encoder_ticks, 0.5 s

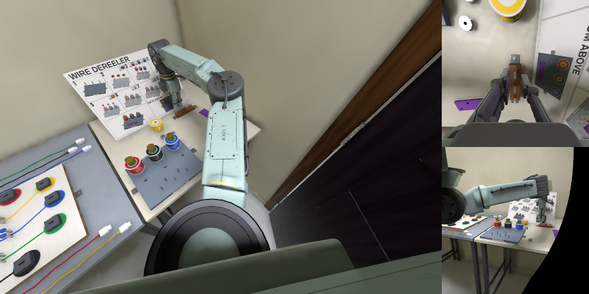R joints 20 100 -97 58 -78 89 94, 879 106 849, 0 0 -100, 84 55 0, 21. Torso joints 618. Base. Head -10 54. Camera 228 -12 1338, 58 -10 -81, -17 -99 0
2271,3182,943,2706,1160,3064,3120,21,618,0,0,2048,1940,2659

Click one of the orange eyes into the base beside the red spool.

2273,3159,931,2715,1147,3039,3125,21,618,0,0,2048,1940,2659
